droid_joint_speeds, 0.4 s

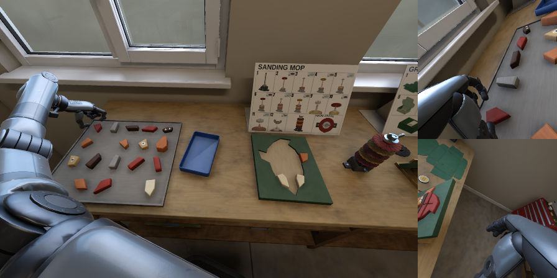R joints 130 88 -123 51 -96 108 -113, 488 -586 1181, -12 21 -97, -13 -97 -19, 96, tips 17 -13 122, 29 106 123, 6 107 125, -18 107 121. L joints 20 70 7 38 91 -76 -67, 450 732 822, 0 0 -100, -94 33 0, 26, tips 17 -17 107, 27 -75 109, 6 -44 75, -13 -40 66. Torso joints 588. Base. Head 22 48. Camera 123 30 1341, 62 25 -74, 37 -93 0

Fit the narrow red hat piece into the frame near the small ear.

[0.00, 0.00, 0.00, 0.00, 0.00, 0.00, 0.00, 0.00, 0.000, 0.000, 0.000, 0.000, 0.000, 0.000, 0.000, 0.000, 0.000, 0.000, 0.000, 0.000, 0.20, -0.09, -0.08, -0.29, -0.07, 0.04, -0.19, 0.81, 0.000, -0.013, 0.000, -0.003, 0.013, 0.000, 0.000, 0.000, 0.000, 0.000, 0.000, 0.000, 0.000, 0.000, 0.000, 0.000, 0.00, 0.00]
